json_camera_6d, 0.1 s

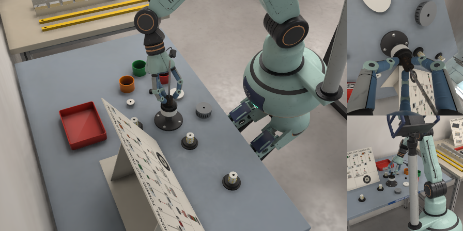R -20 -63 1170, 22 89 40, 49 26 -83, 31, tips 0 -23 146, 20 12 146, -20 12 146. Base. Camera 1712, 2 -67 -74
{"arm": {"position": [-0.020, -0.063, 1.170], "rotation": [0.845, -0.383, 0.374, 0.486, 0.258, -0.835], "gripper": 0.031, "thumb": [0.000, -0.023, 0.146], "index": [0.020, 0.012, 0.146], "middle": [-0.020, 0.012, 0.146]}, "base": [0.000, 0.000, 0.000]}

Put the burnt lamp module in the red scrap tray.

{"arm": {"position": [-0.020, -0.063, 1.170], "rotation": [0.845, -0.383, 0.374, 0.486, 0.258, -0.835], "gripper": 0.035, "thumb": [0.000, -0.025, 0.146], "index": [0.022, 0.013, 0.147], "middle": [-0.023, 0.013, 0.147]}, "base": [0.000, 0.000, 0.000]}
